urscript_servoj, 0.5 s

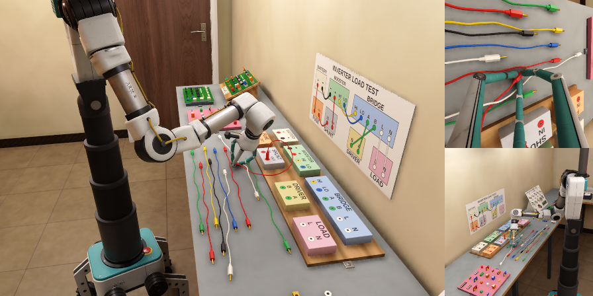R joints 9 24 -13 96 55 -94 -17, 463 -186 12, -5 51 -86, 82 51 25, 10, tips 0 -9 197, 12 7 198, -9 7 198. Torso joints 523. Base. Camera -107 -1194 703, 40 79 -47, 89 -46 -2
servoj([0.1631, 0.4106, -0.2213, 1.6763, 0.9655, -1.6375, -0.3029])
rq_move(241)
set_thumb([0.000, -0.009, 0.197])
set_index([0.012, 0.007, 0.198])
set_middle([-0.009, 0.007, 0.198])
set_torso([0.523])
set_base([0.000, 0.000, 0.0000])

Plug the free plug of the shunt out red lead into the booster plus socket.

servoj([0.1606, 0.4184, -0.2103, 1.7250, 0.9787, -1.6690, -0.2715])
rq_move(239)
set_thumb([0.000, 0.005, 0.193])
set_index([-0.008, -0.004, 0.190])
set_middle([0.011, -0.006, 0.190])
set_base([0.000, 0.000, -0.0001])
